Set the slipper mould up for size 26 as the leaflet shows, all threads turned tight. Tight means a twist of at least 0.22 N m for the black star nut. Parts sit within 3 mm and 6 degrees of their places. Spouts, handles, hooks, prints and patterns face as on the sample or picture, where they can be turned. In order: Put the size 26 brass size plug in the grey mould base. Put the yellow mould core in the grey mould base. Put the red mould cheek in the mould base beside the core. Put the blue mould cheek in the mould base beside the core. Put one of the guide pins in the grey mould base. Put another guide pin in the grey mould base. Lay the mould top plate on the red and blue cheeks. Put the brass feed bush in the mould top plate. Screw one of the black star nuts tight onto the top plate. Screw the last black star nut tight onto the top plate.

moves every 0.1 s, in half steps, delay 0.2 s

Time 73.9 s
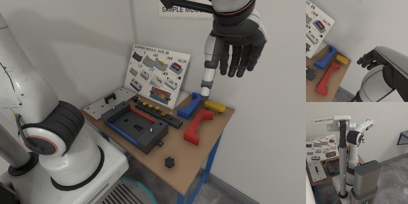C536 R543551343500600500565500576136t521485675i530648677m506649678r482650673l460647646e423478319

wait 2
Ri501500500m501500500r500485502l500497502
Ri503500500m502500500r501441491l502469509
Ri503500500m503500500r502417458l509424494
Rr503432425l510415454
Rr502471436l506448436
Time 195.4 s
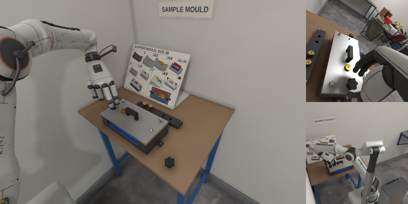C536 R444597394501600499544499410060t521525677i533607678m508606678r486558589l469557581e419517320

R547492447500456500500r500499502l501500502
R555496438500448500500r500499502
R563496426500440500500l500499501
R569498421500436500500
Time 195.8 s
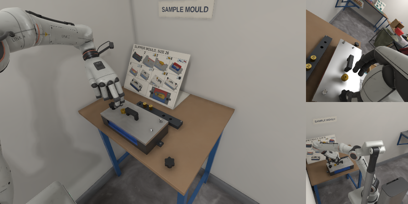C536 R451593386501600499564499423060t521526677i534607678m509607678r486558593l470557583e419508307

R571498417500434500500
R571498417500432500500
R574498417501430498500l501500500
R572500416499430497500
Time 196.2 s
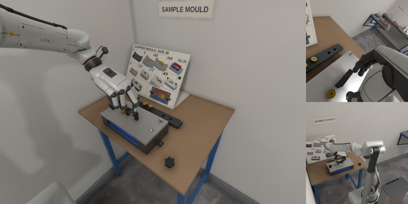C536 R465593370499600500592500461060t521526677i534607678m509607678r486557594l469556584e419499280

R567500420499436497500
R562498428501442498500
R554498440501450498500
R543498452502460497500
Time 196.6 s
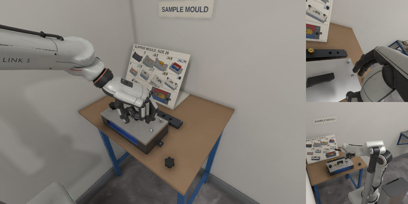C536 R479593354499600499600501507060t521526677i534607678m509607678r486557594l470556584e411498252

R536498459502468497500
R533498464501472498500
R533498464501472498500
R532500466501472498500
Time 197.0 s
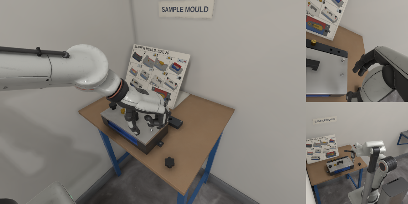C536 R490593341499600500590501545060t521526677i534607678m509607678r486557594l470556584e401501245

R530500465499474497500
R529502466498474499500
R531504468500474500500
R531512468500474500500
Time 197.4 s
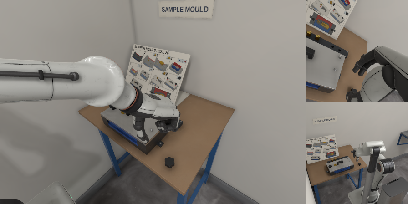C536 R496593335500600500579501561060t521526677i534607678m509607678r486557594l470556584e396501248

R529538466500472500500
R527562470500472500500
R520572477500480500500
R512570486500490500500
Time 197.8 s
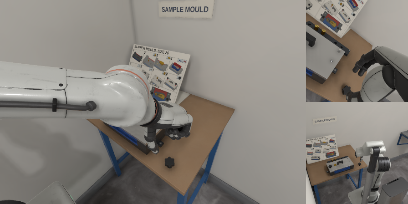C536 R503597327500600499563501577060t521526677i534607678m509607678r486557594l470556584e399499255

R503554495
R499536497
R498516499499500497500
hold
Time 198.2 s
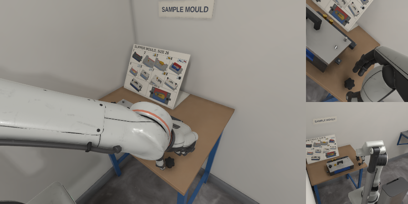C536 R506612324499600500555501583060t521526677i534607678m509607678r486557594l470556584e408498261

hold
hold
R499514497t500504500i500497500m500497500
R499528497t500509500i500491500m500491500
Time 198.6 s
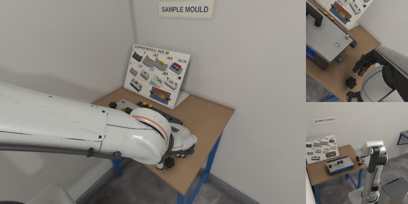C536 R506614324500600499555501583060t521526677i534607678m509607678r486557594l470556584e409498261

R501532498t500513500i500487500m500488500
R503526499t500512500i500487500m500488500
R500518500t500511500i500487500m500487500
R500510500t500510500i500494500m500494500
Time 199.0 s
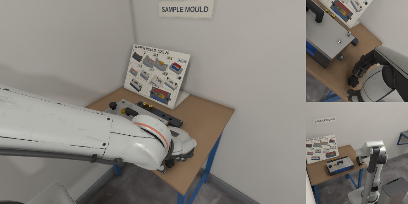C536 R506618323500600499555501583043t522534677i534598678m509598678r486557594l470556584e412497262

Rt500502499i499499499m500500499
Rt500506497i499499498m499499498r500500497l500500498
R498502499t500509496i499497498m499496497r500500496l500500496
Ri499496499r500500496l501501496
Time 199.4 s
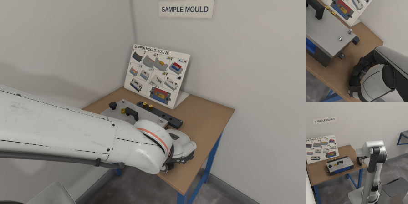C536 R507621323500600499556501583028t522541678i534589679m509592679r486557594l470556584e414497263

Rm500495498r500500496l501501496
Rm500495499r500500496l501501497
Ri500496499r500501496l500501497
Rr500501496l500501497
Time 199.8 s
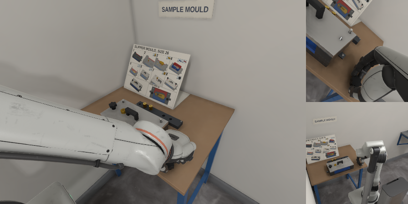C536 R506621323500600499555501583027t522542676i533589678m509592677r486557589l470557580e414497263

hold
R500496500r499501496l500501497
R500488500
R500476500r500501497l500501497
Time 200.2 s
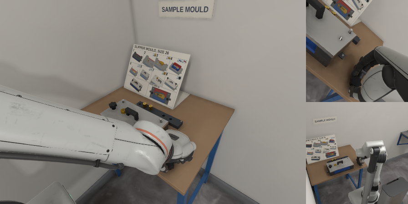C536 R506621323500600499556501583027t522542676i534589678m509592678r486558584l470558576e414497263

R499460502
R496444507502496501500r500502498
R489428521501490503500
R480422537499486502500
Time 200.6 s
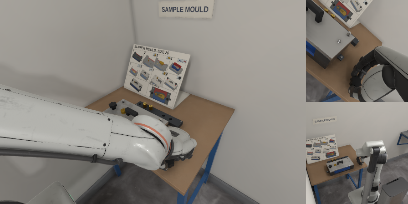C536 R506616324500600499556500583027t522542676i534589678m509592678r486559581l469559573e410497262

R469428559500478500500
R461442575500470500500
R457460580501468503500
R458476578501470503500
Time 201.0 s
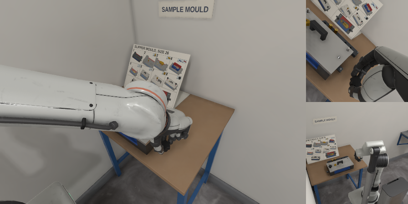C536 R502601332500600499546500589027t522542676i534589678m509592678r486560580l469559572e405498259

R464490565502476501500
R473500549503480502500
R483510530503488502500
R493516514503494502500
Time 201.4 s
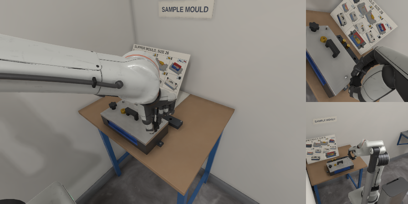C536 R494595346500600498528502596027t522542676i534589678m509592678r486560580l469559572e409498259

R497512505
hold
hold
hold
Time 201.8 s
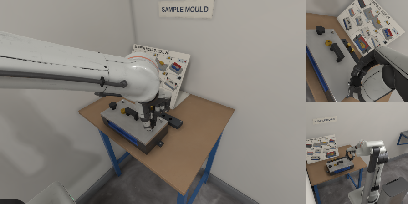C536 R491597352500600499520501598027t522542676i534589678m509592678r486560580l469559572e412497261

R499506497502500504500
R498512496505500508500
R498514496505500508500
R498514499
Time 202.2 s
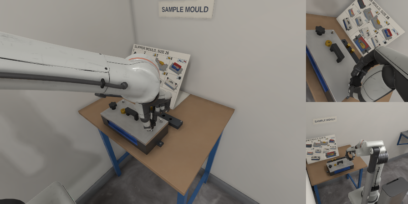C536 R491598352498600500520500598027t522542676i534589678m509592678r486560580l469559572e413497261

R500514500502500501500t499507499m500494498r499501499
R500514500
R499512497
hold
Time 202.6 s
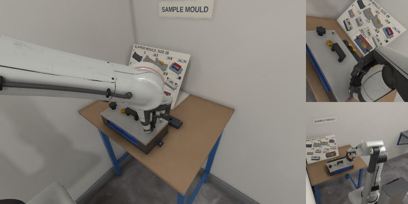C536 R490601352495600503520498598026t522542676i534588677m509591678r486560580l469559572e414497263

Rt500509498m500494498
Rt501507498i499498500m500496499
hold
Ri500497500
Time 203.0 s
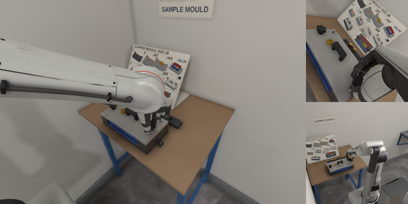C536 R490603352495600503520499598022t521545676i534586677m509589677r485561579l469559572e415497263

R500498500497500501500t500506499m500495498
R499498502493500500500
R499498504488498500500
R498496506482498498500
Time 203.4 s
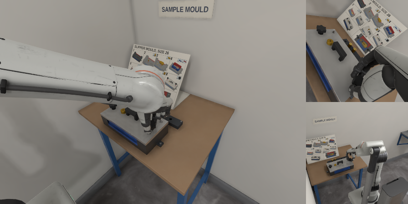C536 R490602352495600502520499598021t522545676i534585677m509590678r485561579l469559572e415497263

R498496506478498497500
R496496507478496497500t500508498i499498499m500494498
R498496506482498498500
R499496504487498498500
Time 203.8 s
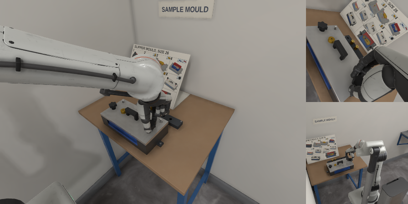C536 R490602353496599489519512598021t522545676i534585677m509590677r485561579l469559572e418497265

hold
R498498499497500501500
hold
hold
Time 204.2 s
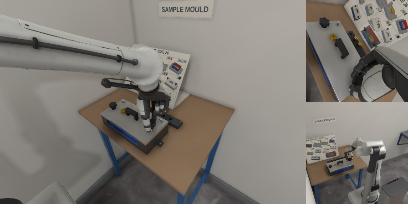C536 R490601353497598479517521596020t522545676i533584677m509589677r485561579l469559572e420497268

hold
R498502499499500497500
R498504499498498496500
R498508499498498496500
R498510499
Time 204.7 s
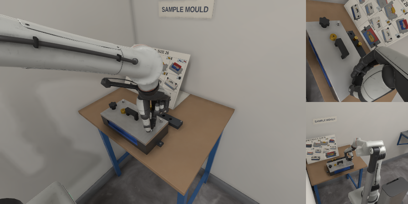C536 R490601353497598478518522596020t522545676i533584677m509589677r485561579l469559572e420497268

R498512499
R501510498
hold
R498500499t499507499i500498500
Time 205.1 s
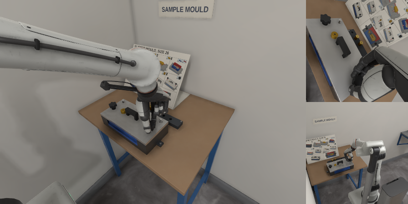C536 R490604353499597477517523596020t522545676i533584677m509589677r485561579l469559572e420497268

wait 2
Rt499506498i500499499m500496499
Rt500502500i500499500m500499500
Rt500499500i500501500m500501500
Rt500499500i500502500m500501500
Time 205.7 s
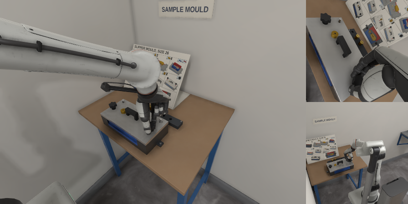C536 R490605353499597477517523596020t521545676i533584677m509589677r485561579l469559572e420497268

Rt500498500i500502500m500502500
R501500498t500498500i500503500m500502500
Rt500494500i500508501m500506500r500499502l500499502
Rt500491500i500515501m500509500r501496504
Rt500492500i500517501r500498508l501497507
Ri500516500m500506500r500499506l501498505
Ri501514501m500502500r500500504l502497505
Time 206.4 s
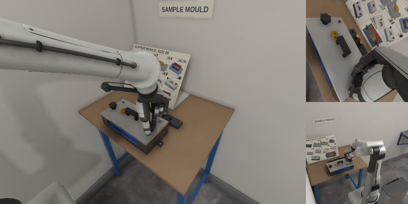C536 R490604353499597477517523596035t521538677i533591677m509597678r486559581l468558574e420497268

Rr500500503l501498504
Rr500500503
Ri501509502m500499500r500500503l500500502
Rr500500503l500501502
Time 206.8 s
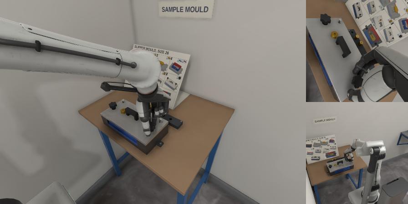C536 R490604353499597477517522596046t521533677i533600677m509602678r486557588l470555580e420497268

R499504497503502499500r500500503
R501502498507502500500i502508502l501501502
R502498497514500500500
R506496494523500498500i501505502
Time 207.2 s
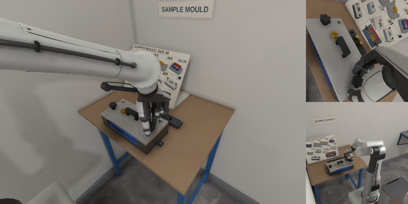C536 R490604353499598479517521596047t521533677i533602677m509601678r486557593l469555583e420497267

R505492492525500498500i500500501
R505490489523500498500i499493499
R503494485513500499500i499492498
R502498482
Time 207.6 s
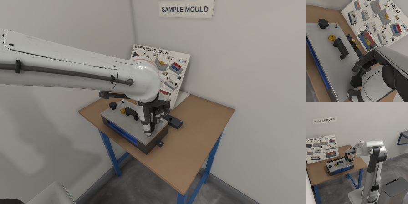C536 R491603353500600493517506598050t521533677i535608680m509601678r486557594l470556584e416497264

R517500485
R534500484i500499500
R539500477
R531500468i499495500
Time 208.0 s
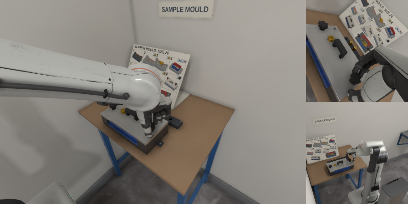C536 R492602350501600500517500599048t521533677i534603678m509601678r486557594l470556584e414497262

R515500459i499493499
R497500457i499492499
R478500464i499491499
R463500473499500502500i500493499
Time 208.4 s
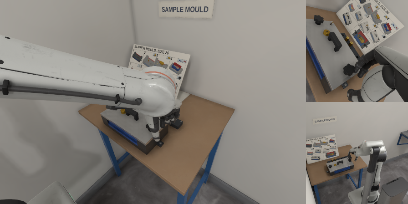C536 R499602345501600500518500598049t521533677i534605679m509601678r486557594l470556584e416497264

R452502490
R448502507i502503500
R449504512i502507501
R447508511i502510502m501502501
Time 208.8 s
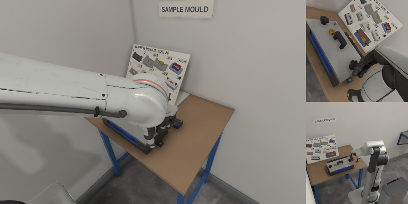C536 R493602339501600500519500598041t521533677i532590676m509601678r486557594l470556584e408498260

R450508522i502507502m502509504
R461510534i500503501m502514506
R483512541m502517506
R504510541m501519506
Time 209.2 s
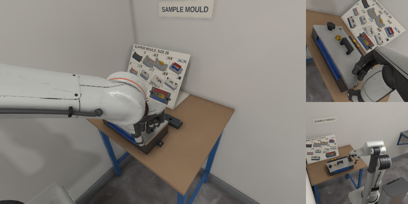C536 R485601340501600501519499598039t521533677i534599678m508589674r486557594l470556585e402499254

R525504535m500513503
R536500526
R542500509m499501500
R545498494m499494499
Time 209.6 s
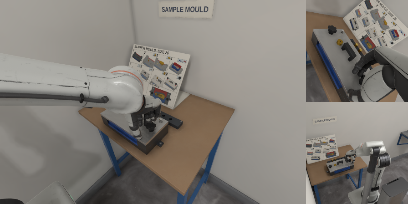C536 R483602350500600499518501598050t521533677i534601678m510607680r486557594l470556585e408498257

R544498491m499492498
R544500491m500492498
R539500480i499496499
R531500468i499494499m500499499
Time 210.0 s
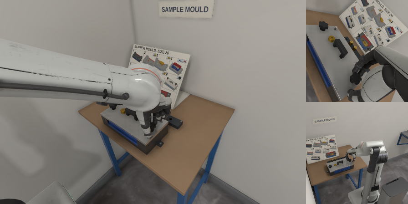C536 R492602350500600499518501598050t521533677i534604679m509604679r486557594l470556585e414497262

R515500459i499493499
R496500459i499492499
R476500463i500492498
R463500473
